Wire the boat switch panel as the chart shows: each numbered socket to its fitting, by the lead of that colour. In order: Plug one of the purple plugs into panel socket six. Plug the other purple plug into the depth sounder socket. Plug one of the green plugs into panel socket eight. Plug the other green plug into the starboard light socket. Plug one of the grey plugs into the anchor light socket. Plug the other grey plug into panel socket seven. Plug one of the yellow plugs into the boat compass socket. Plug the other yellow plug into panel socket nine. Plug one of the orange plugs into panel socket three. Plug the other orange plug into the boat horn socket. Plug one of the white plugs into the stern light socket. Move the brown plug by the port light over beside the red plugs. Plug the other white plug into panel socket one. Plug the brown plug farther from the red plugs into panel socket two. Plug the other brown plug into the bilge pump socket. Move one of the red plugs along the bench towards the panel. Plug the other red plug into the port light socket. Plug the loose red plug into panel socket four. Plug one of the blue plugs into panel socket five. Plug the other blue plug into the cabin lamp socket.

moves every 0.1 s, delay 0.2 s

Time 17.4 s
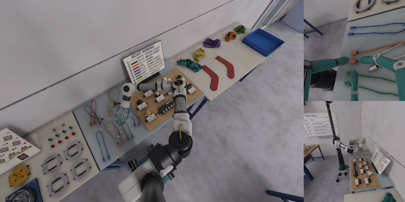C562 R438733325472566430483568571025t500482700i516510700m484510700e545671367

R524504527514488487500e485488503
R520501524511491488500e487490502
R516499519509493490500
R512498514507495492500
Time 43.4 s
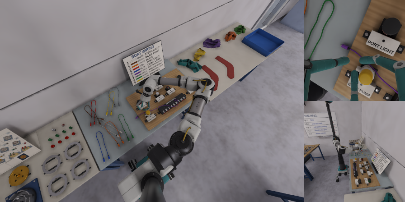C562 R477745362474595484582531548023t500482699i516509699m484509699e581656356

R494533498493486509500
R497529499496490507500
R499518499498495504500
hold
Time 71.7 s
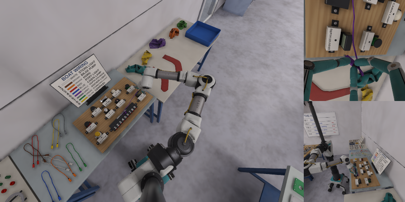C562 R473728404471586543452448571009t500485700i507503699m492504699e580650357

R503541498511484510500e521513486
R503540498510484510500e515511489
R503536497507487509500
R502530498505491506500
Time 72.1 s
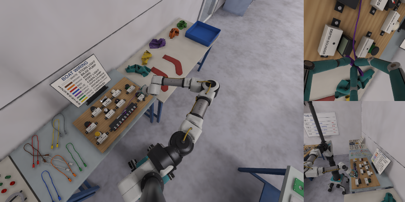C562 R473740405456577546446437556009t500485700i507503699m492504699e587655353

R501519498
R500509498501498501500
hold
hold
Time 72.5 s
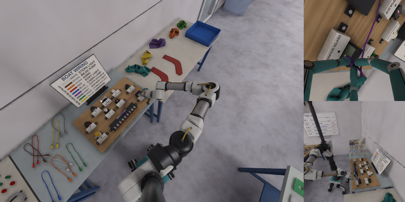C562 R473753405442568545446427542009t500485700i507503699m492504699e589659351

hold
R501503500500500501500
R503506501500500502500
R504509500
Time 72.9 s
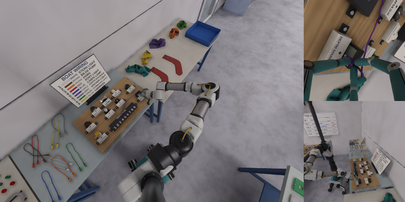C562 R473753405442568544446427542009t500485700i507503699m492504699e589659351

R502507500
R500506498
R499506498501500500500
R500506498
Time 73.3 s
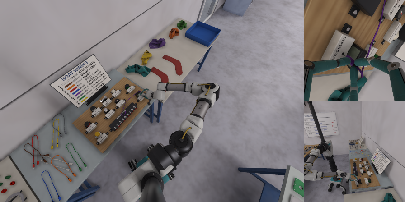C562 R474756405441567544447426542009t500485700i507503699m492504699e589660351

R501505497
R501505497
hold
Rm508496497
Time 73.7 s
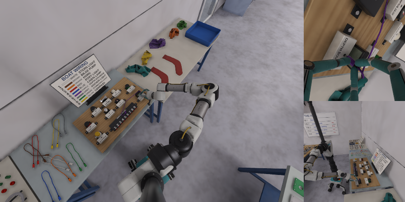C562 R474757406440567545448425541009t500485700i507504699m491505699e589661351

hold
hold
R502504497
R503506496
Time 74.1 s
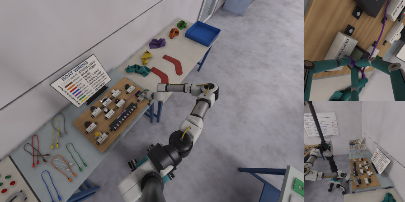C562 R474758405440567545448425541010t500485700i507505699m491506700e589661351

R504509495
R504512495
R504514496
R503516496
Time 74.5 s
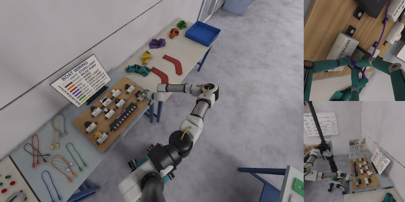C562 R474759405440566545448425541011t500485700i506507699m491507700e589661351

R503514497
hold
Ri493490497m508490497
hold
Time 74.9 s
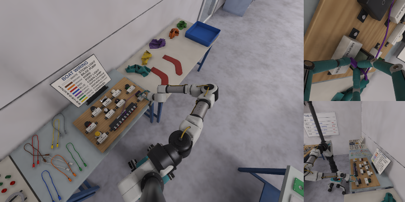C562 R475761405440566545448425541015t500485700i506510699m491511700e589662352

hold
R499501500i496495499m504494499
R496494503i500500501m500500501
R495493503t500499500i501501500m499501500
R496494502t500498500i501502500m498502500
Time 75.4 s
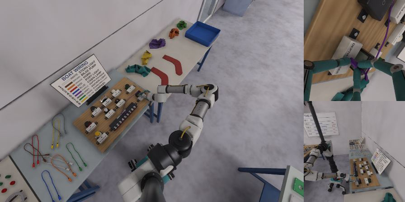C562 R475761405440566545448425541016t500485700i507511699m491511700e589662352

Rt500497500i501503499m498503499
Rt500496500i502502500m497502500
Rt500498500i506500500m496500500
Ri506498500m496498500
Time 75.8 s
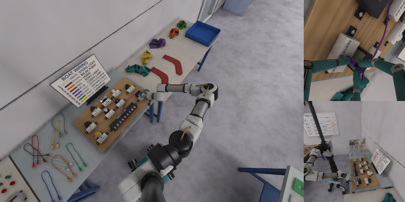C562 R474760405441567545447426541019t500483700i508512700m489512700e589661351

R502496496t500501500m497497500
R505492493i502498500m498497500
R509488491i501499500
R510487489i501499500
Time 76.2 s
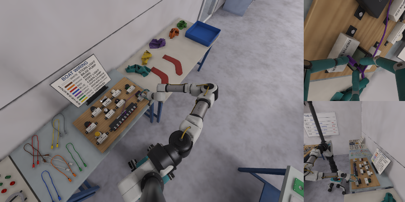C562 R474759405441567545447426541024t500481700i514511699m485511700e589661351

R508490492
R504494494
hold
hold
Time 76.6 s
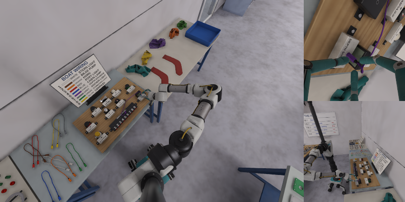C562 R477756403441567545447426541024t500481700i515509699m484509700e593660348

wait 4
R500500498
hold
hold
hold
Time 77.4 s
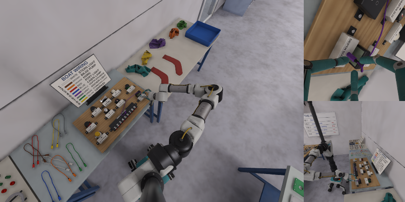C562 R478755402441567545447426541024t500481700i516509699m484509700e593659348

R500487498
R499475497499500499500
R494462491497501496500
R488457480494501492500
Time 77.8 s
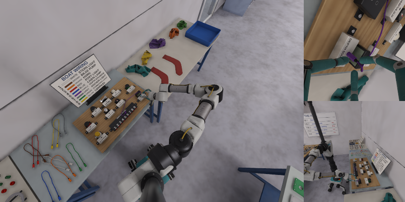C562 R478754402441567545447426542024t500481700i516509699m484509700e594659347

R480463465491501489500e490488509
R473472452490501487500e477488518
R469484444490501486500
R467492441490501486500
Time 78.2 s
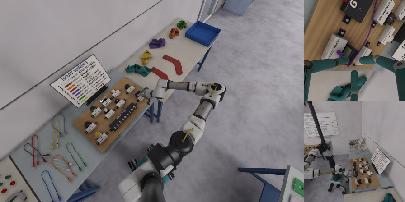C562 R474742395448575540442434547024t500481700i516509699m484509700e594656347

R467496441489501486500
R466497441489501487500
R466497441489502487500e437492528
R467498440489502487500e432492524
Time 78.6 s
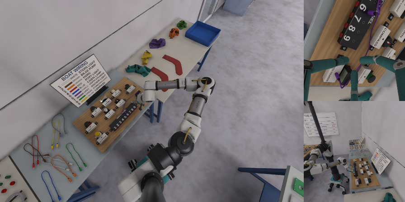C562 R465740375461587531433450555024t500481700i516509699m484509700e580653357

R467497441489502486500e429492522
R467498440489501486500e428496517
R467498441489501487500e427497511
R467498441489501487500
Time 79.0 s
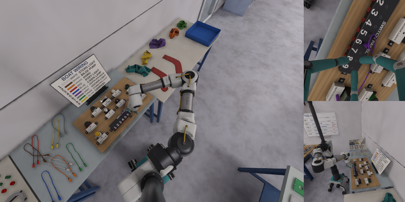C562 R455740355476595520428469562024t500481700i516509699m484509700e557650366

R467499441489501487500
R467498441488501487500
R467499441488501487500
R467499441488502488500
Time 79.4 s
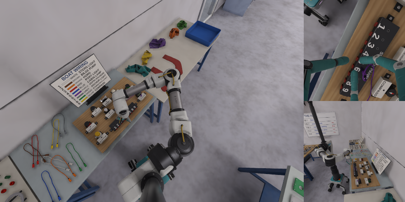C562 R445739335491599508425488566024t500481700i516509699m484509700e531648369

R467500442489501488500
R468500443489501488500
R471500449490501489500
R476499456492501491500
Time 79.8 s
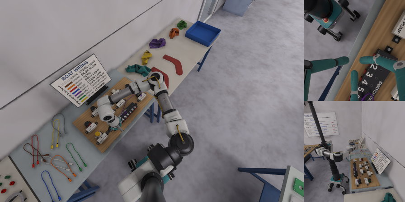C562 R435740314507600494426509567024t500481700i516509699m484509700e507652365

R485499471495501495500
R493499485
hold
R501499499499500500500
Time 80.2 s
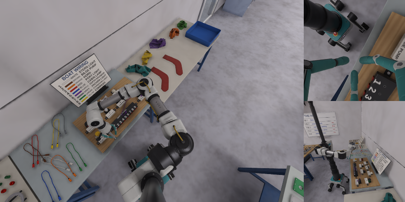C562 R429739301517598486428522566024t500481700i516509699m484509700e492656359

hold
hold
hold
hold
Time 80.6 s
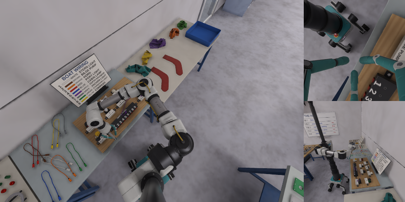C562 R429739300517597485429523566024t500481700i516509699m484509700e491657359

R499500499
hold
R499500499
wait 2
B501502500
B503511500
B506523501
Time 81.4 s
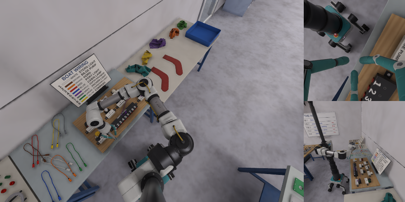C562 R429740300517597485429523566024t500481700i516509699m484509700e491657359

B509536502
B512547502
B514556503
B515562503
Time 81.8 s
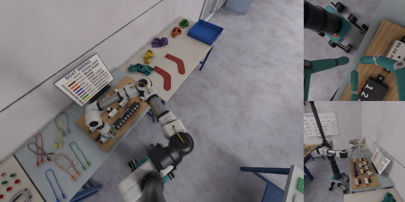C562 R425739298516597484428523566024t500481700i516509699m484509700e488657356

B516565503
B517565503
B516563503
B515559503
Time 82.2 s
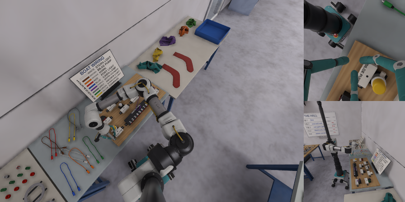C562 R427740299517597485429523566024t500481700i516509699m484509700e491657358

B513552503
B511543503
B508533502
B506521501
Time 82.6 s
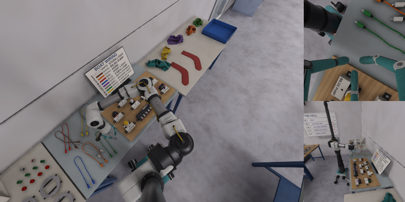C562 R430740301517597485429523566024t500481700i516509699m484509700e495657361

hold
hold
hold
hold
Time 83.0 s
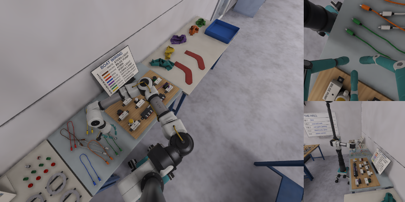C562 R431740302517597485429523566024t500481700i516509699m484509700e496657361

hold
hold
hold
hold
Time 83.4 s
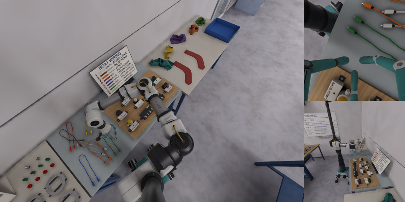C562 R429739300517597484428523566024t500481700i516509699m484509700e491657358

hold
hold
R494499487498500498500
R488499475496500495500
R480501461493501492500
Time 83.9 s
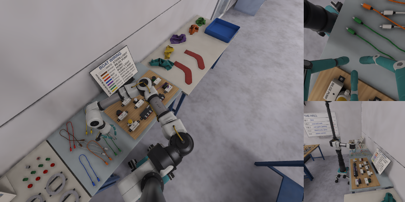C562 R429740300517597485429523566024t500481700i516509699m484509700e491657359

R476505456492501491500
R477519457491501490500
R481532464490501490500
R488541476491501491500
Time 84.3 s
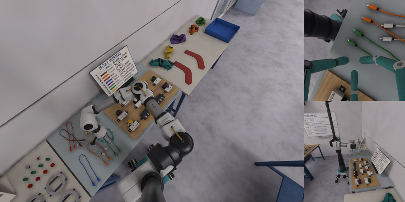C562 R425740292523595479431530565024t500481700i516509699m484509700e481661352

R493542488492501493500
R497536495495501496500
R499528498497501498500
R500517499499500499500
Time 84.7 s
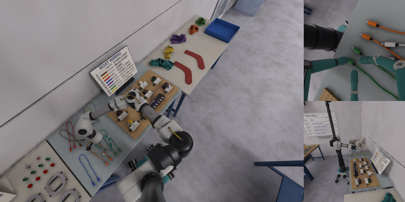C562 R420751280534588468436547561024t500481700i516509699m484509700e473673344

hold
hold
hold
hold
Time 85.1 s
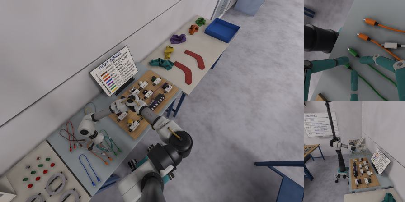C562 R420759280536586465438550560024t500481700i516509699m484509700e473678342

hold
hold
R499499498
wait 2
R503509494495501495500
R506519490489502489500
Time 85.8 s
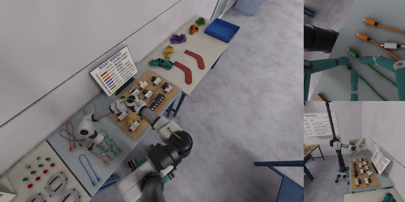C562 R420759280536587465438550560024t500481700i516509699m484509700e473678342

R509530488485503485500
R509532489486503485500
R508530491490502490500
R505525493
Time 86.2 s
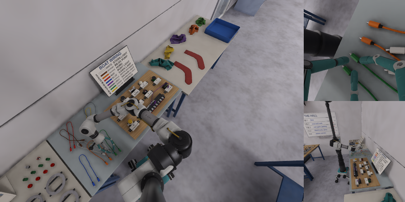C562 R422765276545577454446564554024t500481700i516509699m484509700e472685338

R503516496
R501508498
hold
hold
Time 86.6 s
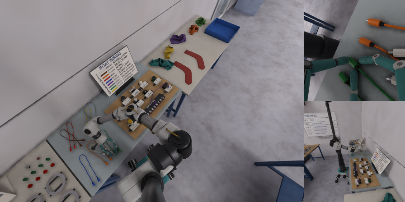C562 R424772274550570449451571550023t500481700i515508699m484507699e471693332

Ri500503501m500504501
Ri500504501
Rt500505500i487496498m514496497
hold
Ri490497499m511497498
Ri493498499m508498499
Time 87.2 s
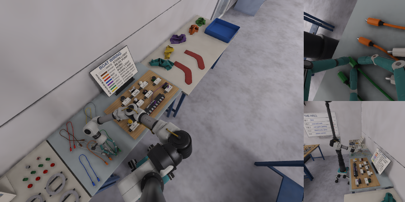C562 R424773274549570449451571550012t500484700i510505698m491505698e471694332

Ri493499498m509498498
Rm511498497
hold
hold
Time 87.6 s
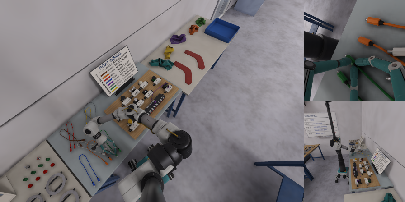C562 R424773274549571449451571551008t500486700i508503699m493503699e471694332

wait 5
R500498498
R500497498
R500494499
R500490499
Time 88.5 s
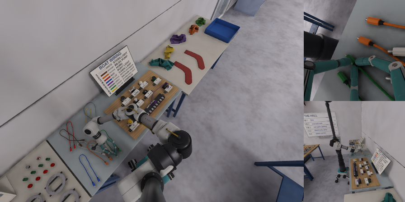C562 R424773274549571449451571551008t500486700i509504699m494503698e471694332

R500487499
R500489499
hold
hold
